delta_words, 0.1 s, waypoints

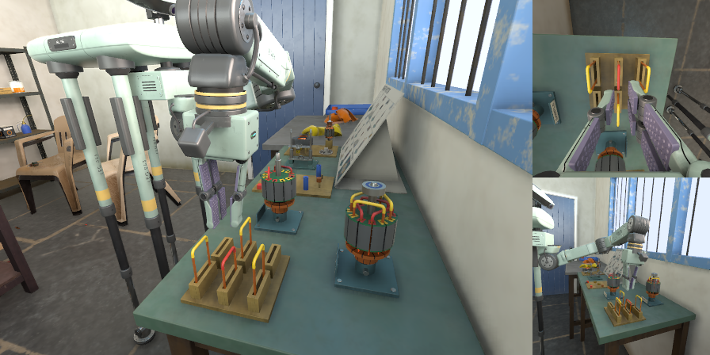R -68 190 349, -7 100 3, -96 -7 27, 18. Base. Camera 341, -2 37 93, 100 5 0

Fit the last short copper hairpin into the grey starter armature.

R left 2 down 35 near 7 tipnear 1 cw 1 B500500500
